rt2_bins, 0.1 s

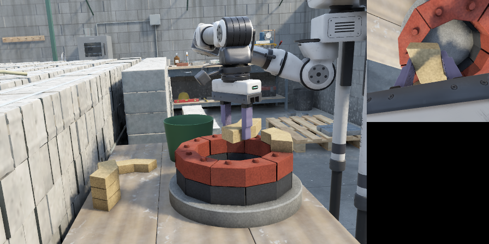R 481 386 192, 0 0 -100, 74 -67 0, 50. Base. Camera 455 1151 389, 19 -96 -22, -98 -18 -5

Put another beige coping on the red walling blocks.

0 118 135 128 128 128 110 169 128 128 128
